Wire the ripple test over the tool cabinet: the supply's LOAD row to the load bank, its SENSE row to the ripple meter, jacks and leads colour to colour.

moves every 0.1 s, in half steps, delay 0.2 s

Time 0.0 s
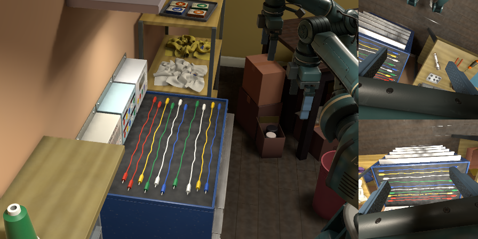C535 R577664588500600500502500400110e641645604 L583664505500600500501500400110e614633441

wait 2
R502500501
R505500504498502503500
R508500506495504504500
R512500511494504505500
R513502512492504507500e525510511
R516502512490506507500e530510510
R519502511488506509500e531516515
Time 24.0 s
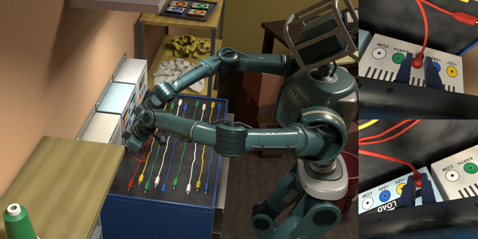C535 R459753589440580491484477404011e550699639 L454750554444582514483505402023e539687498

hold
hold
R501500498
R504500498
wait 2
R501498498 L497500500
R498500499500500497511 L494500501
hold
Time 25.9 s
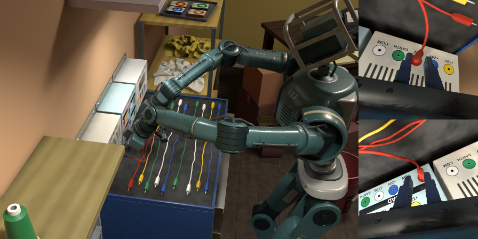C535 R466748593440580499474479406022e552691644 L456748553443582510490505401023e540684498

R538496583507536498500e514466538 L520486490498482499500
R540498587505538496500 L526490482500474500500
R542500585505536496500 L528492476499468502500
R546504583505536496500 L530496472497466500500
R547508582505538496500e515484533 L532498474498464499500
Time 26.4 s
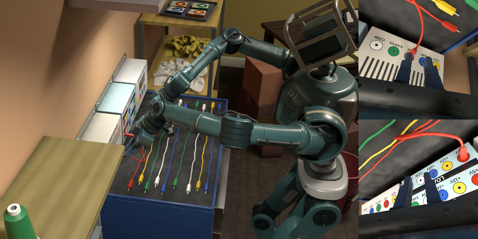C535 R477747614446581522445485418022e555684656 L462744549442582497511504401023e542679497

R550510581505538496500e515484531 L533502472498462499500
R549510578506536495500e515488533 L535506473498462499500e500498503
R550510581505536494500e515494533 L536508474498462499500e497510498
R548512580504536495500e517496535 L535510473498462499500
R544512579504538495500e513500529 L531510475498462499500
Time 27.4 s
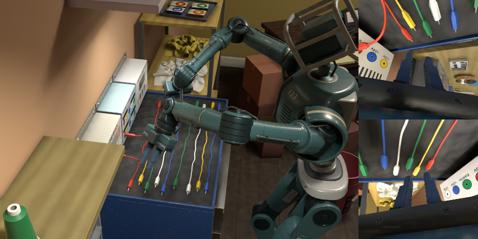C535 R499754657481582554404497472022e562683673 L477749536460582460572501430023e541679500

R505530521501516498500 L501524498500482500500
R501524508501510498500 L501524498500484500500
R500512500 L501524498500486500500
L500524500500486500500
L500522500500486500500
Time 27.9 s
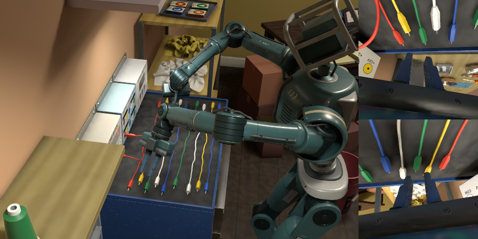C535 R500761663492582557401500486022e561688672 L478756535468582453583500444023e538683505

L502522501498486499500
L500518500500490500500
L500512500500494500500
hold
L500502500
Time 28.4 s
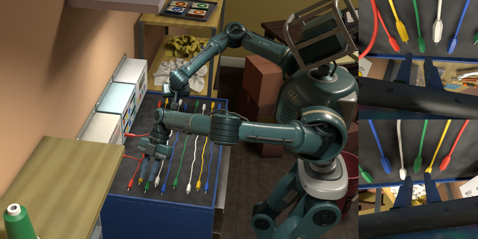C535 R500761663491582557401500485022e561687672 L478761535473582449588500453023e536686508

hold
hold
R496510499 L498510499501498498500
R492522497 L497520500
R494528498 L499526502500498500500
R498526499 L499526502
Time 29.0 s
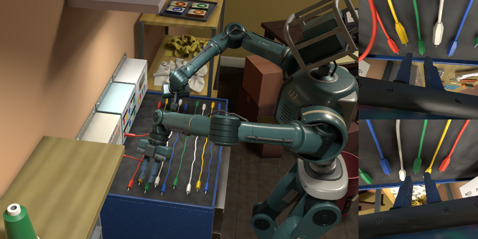C535 R500763663491582556401500485022e560689672 L478764535474582449589500454023e536688509

R500520500 L500522500
R500516500 L500516500
R500510500 L500510500
R500506500
L500502500
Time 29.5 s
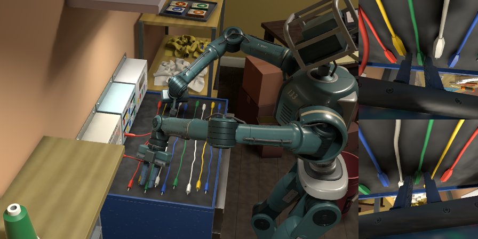C535 R499768663491582557401500485022e559692671 L477769535474582449589500455023e535691510

hold
R500500500500500500478 L500500500500500500477
hold
hold
R500500500
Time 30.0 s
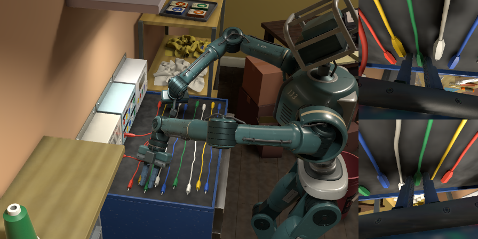C535 R499769663491582557401500485013e559692671 L477769535474582449589500455014e535691510

hold
R500498497
R499496494500498500500 L500498503
R500492497500496500500 L500494503500502500500
R501488498500494500500 L500488503500506500500
R500482497500492500500 L502484501500510500500
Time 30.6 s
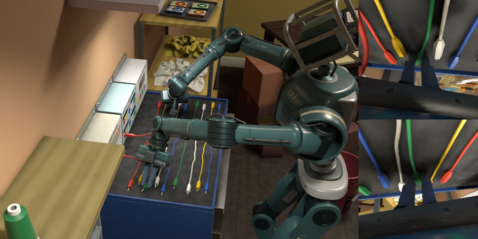C535 R499768662491582556401500484013e559692671 L478768535474582449589500454013e535691510

R499476494500488500500e504478501 L502480504500514500500
R496472492501484498500 L499476504500516500500
R491468488501480498500 L498472506500518500500
R484468481500474500500 L495470511500524500500
R478466476500468500500 L491466516500532500500
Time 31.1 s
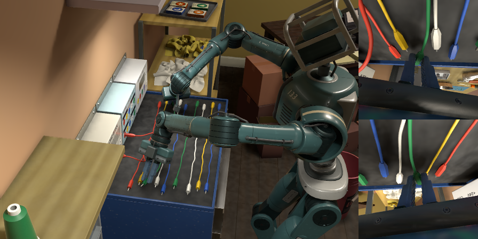C535 R498761660484582555404500471013e561687672 L477763536467582453582500443013e536686507

R476464472500466500500 L489464519500534500500
R474466471500466500500 L486464519500536500500
R474470468500466500500 L485462521500536500500
R472472464500466500500 L486462522500536500500
R474480461500466500500e500486490 L488466523500536500500
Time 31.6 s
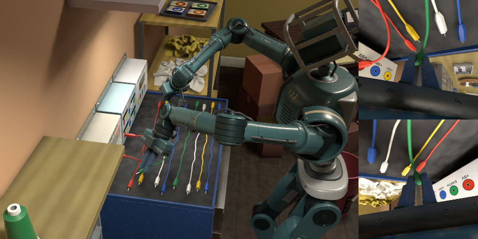C535 R492752652467582547418500443013e563682673 L474753541454582466560500420013e539681502

R475486457500466500500 L487470528500538500500
R476488452500466500500 L487476535500538500500
R475492449500466500500 L486482539500536500500
R474494451500464500500 L488488541500536500500
R474496454500464500500 L488494543502536501500e499500502
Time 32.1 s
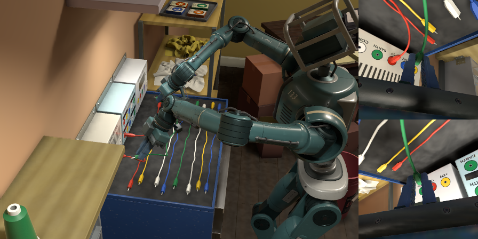C535 R485748640454582534440500420013e562681670 L471745550445582483529499404013e541679499

R476502455498466499500 L486500539502536501500e498502503
R475508457498466499500 L484506535500536500500
R474510464500468500500 L483512530500532500500
R476512468500470500500 L484514525500526500500
R479512477500478500500 L485514517500518500500
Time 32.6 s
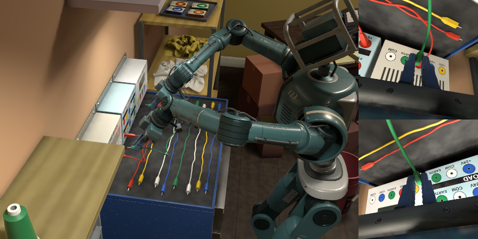C535 R478748629445582518469500405013e560683668 L467746560443582502496500400013e540681500

R484514488500486500500 L488514509500510500500
R485514497500492500500 L488512503500506500500
R487516501500494500500 L489510502500506500500
R489512502500496500500 L492510501
R494508501e496498492 L494508501500502500500
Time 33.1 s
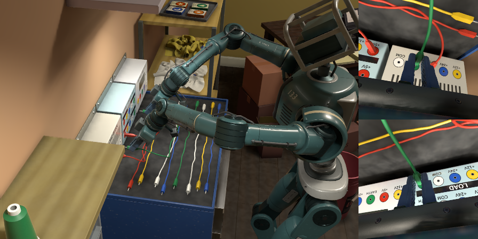C535 R473752626444582510482500402013e558687667 L463749562443582508485499401013e539684501

R497504500e499494494
hold
hold
hold
R496500499502498501500 L493500500501502498500
R491502498500498503500 L487500501
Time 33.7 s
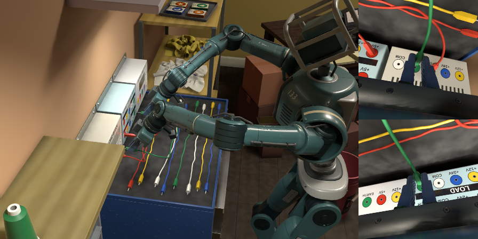C535 R472753626443582510483500401013e558687666 L462750562444582509484499401013e539684501

R487504501500500503500 L484502501
R486502502 L486502502
R486500502 L488500503
R486500502 L486498502
R485500504 L483498503
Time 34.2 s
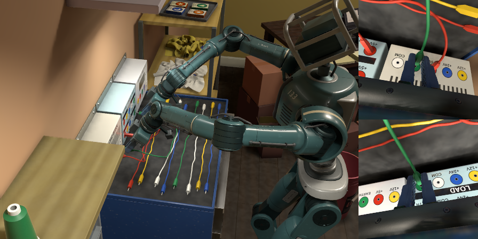C535 R469754626442581510483500401013e557689665 L459751563444582510483500401013e538686503

R480500503 L479500505
R476500505500500503500 L478502503500500503500
R474502508501500506500 L475502504502500507500
R470502510 L470502503
R466502512501502506500 L468502504501500506500
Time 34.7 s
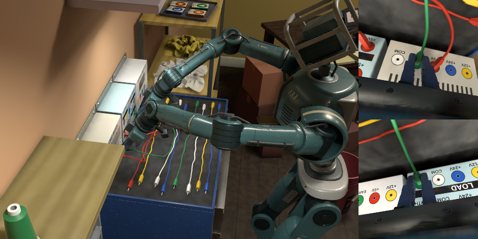C535 R466754626442581510484500401013e556691662 L456750563444582510483500401013e536688506

L469502502
L472502501
R481502506501500506500 L482502501502500504500
R492502501500500503500 L494500501502500501500
R497500500499500502500 L500500500500500500500
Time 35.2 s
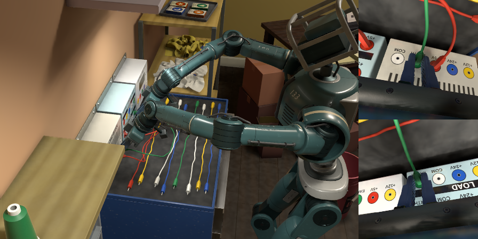C535 R465754627442581510483500401013e556692662 L455751563444582510483500401013e536688506

R500500500 L503500500
R500500500
R500500500500500500500
hold
hold
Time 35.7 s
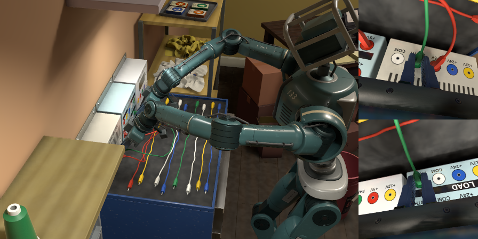C535 R465754627442581510483500401013e556691663 L455751563444582510483500401013e536688505

R497500500 L499500502
R494500501500500500510 L496500502500500497510
R493500500500500500509 L496500502501500498509
hold
L498500499500500500500
R503498500 L501498498
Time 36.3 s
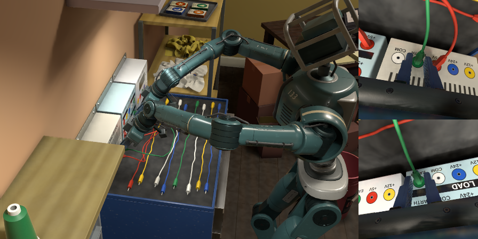C535 R464754627442581510483500401022e556691662 L454751564444582510483501401022e536688506

R507496500500502500500 L503496500500498500500
R512490501500504500500 L507494498500496500500
R518482499500508500500e506476502 L512490497500494500500
R527478500500512500500 L518486496500490500500
R533480509500516500500 L521484495499490502500
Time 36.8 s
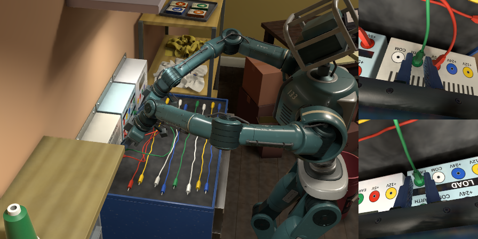C535 R467752627443581512480500402022e556689663 L455749563444582509486501401022e537687505

R537484524500522500500 L522484494500488500500
R540486540500530500500 L524486491500484500500
R542492551500534500500 L527488487500480500500
R545496558500536500500e516480522 L530490480500474500500
R548498560500538500500 L533492472498468499500e510476497
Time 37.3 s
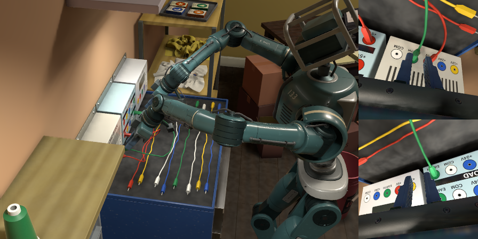C535 R477747634447581524458500409022e560683668 L462745561443582501499501400022e539682503

R551502555500540500500 L537496470498466499500e510474500
R555506550500540500500 L539500471500464500500
R556508549500538500500 L539504474500464500500
R557510547500538500500 L541506475500464500500
R557512547498538499500 L542508476500464500500
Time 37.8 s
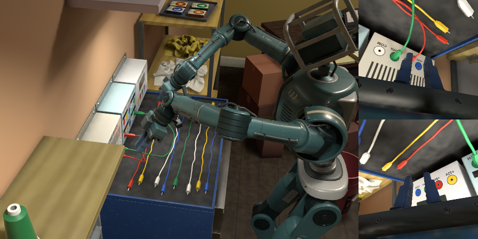C535 R492748649459581542429500430022e565679675 L472744553446582483531500405022e541677503

R556512549498538499500e514494518 L542508476500464500500
R549514548500538500500 L542508476500464497500
R541516550500538500500 L539508477500464497500
R528522550500536500500 L532512476500464500500
R517526547500534500500 L524518478500466500500
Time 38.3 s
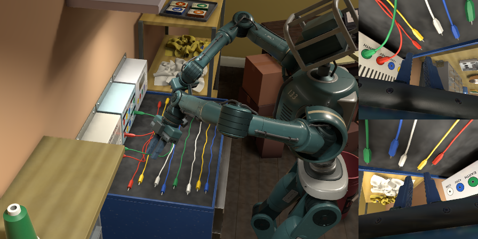C535 R506752662476582553408500460022e569679680 L483746547455582466561500421022e541675503

R510530534498530499500 L511524481500470500500
R505532521498522499500 L503526485500474500500
R500528510500514500500 L500528490500478500500
R500520503502508501500 L500528497500484500500
R500510500500504500500 L500528500500486500500
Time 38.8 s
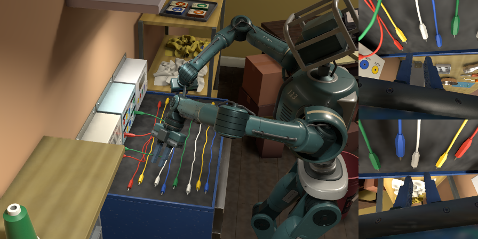C535 R508760670490582556401500483022e567685681 L486752542466582455580500440022e539678506

L500526500500486500500
L500526500500486500500
L500524500500488500500
L501518498500490500500
L500512500500492500500
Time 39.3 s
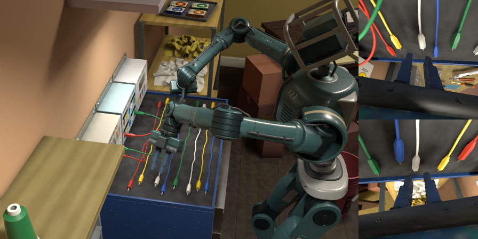C535 R508761670492582557401500485022e567686681 L486760542472582451587500451022e537683510

L500506500
hold
hold
L500500500
R500502500 L500502500
R501510496 L499510502
